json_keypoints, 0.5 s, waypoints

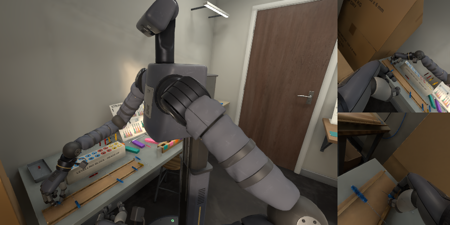R 513 -63 24, 2 -3 -100, 75 66 0, 0, tips 15 35 124, 16 57 126, 7 44 73, -10 40 64, -22 40 58. L 280 162 151, -17 -96 -24, -99 16 5, 6, tips 15 -32 125, 15 -62 125, 7 -44 74, -10 -40 66, -21 -39 59. Base. Camera 253 577 603, -34 -88 -32, -94 35 1
{"right": {"points": [510.5, -60.3, 143.8, 505.8, -70.0, 23.8, 520.9, -56.8, 23.8], "thumb": [14.9, 35.2, 124.4], "index": [15.9, 56.6, 126.1], "middle": [6.5, 43.7, 72.8], "ring": [-9.8, 40.2, 64.4], "little": [-21.6, 39.6, 58.4]}, "left": {"points": [300.2, 276.8, 180.2, 267.3, 164.1, 152.0, 293.2, 159.9, 150.7], "thumb": [14.9, -31.8, 124.6], "index": [15.3, -62.2, 125.4], "middle": [6.7, -43.9, 74.0], "ring": [-10.3, -40.1, 65.7], "little": [-21.2, -39.0, 59.4]}, "base": [0.0, 0.0, 0.000]}

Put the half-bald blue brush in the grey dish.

{"right": {"points": [510.5, -60.2, 148.7, 505.8, -69.9, 28.8, 520.9, -56.7, 28.8], "thumb": [15.0, 38.0, 123.6], "index": [15.9, 53.4, 124.8], "middle": [6.5, 43.7, 71.6], "ring": [-9.8, 40.2, 64.2], "little": [-20.5, 39.6, 57.5]}, "left": {"points": [300.2, 276.7, 180.2, 267.0, 164.1, 152.0, 293.4, 159.8, 150.7], "thumb": [14.9, -31.9, 124.6], "index": [15.0, -62.6, 125.3], "middle": [6.6, -43.9, 73.4], "ring": [-10.3, -40.2, 65.7], "little": [-20.8, -39.0, 59.5]}, "base": [0.1, 0.0, 0.000]}
